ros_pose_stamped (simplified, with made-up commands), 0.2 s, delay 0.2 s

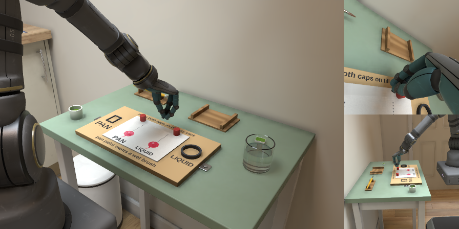R 485 41 863, 0 0 -100, 83 -56 0, 0, tips 13 37 104, 21 43 105, 5 42 105. Base. Camera -77 -404 1248, 71 53 -47, 60 -80 1
pose: {position: {x: 0.4852, y: 0.0406, z: 0.8634}, orientation: {x: 0.882, y: 0.471, z: 0.000, w: 0.002}}
gripper: {position: 0.0000}
thumb: {thumb_x: 0.0130, thumb_y: 0.0369, thumb_z: 0.1041}
index: {index_x: 0.0206, index_y: 0.0427, index_z: 0.1055}
middle: {middle_x: 0.0050, middle_y: 0.0425, middle_z: 0.1052}
base: {forward: 0.0000, left: 0.0000, turn_left: 0.000}

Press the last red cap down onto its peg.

pose: {position: {x: 0.4842, y: 0.1183, z: 0.8519}, orientation: {x: 0.883, y: 0.470, z: -0.003, w: -0.001}}
thumb: {thumb_x: 0.0139, thumb_y: 0.0397, thumb_z: 0.1030}
index: {index_x: 0.0199, index_y: 0.0406, index_z: 0.1046}
middle: {middle_x: 0.0050, middle_y: 0.0405, middle_z: 0.1042}
base: {forward: 0.0000, left: -0.0002, turn_left: 0.000}
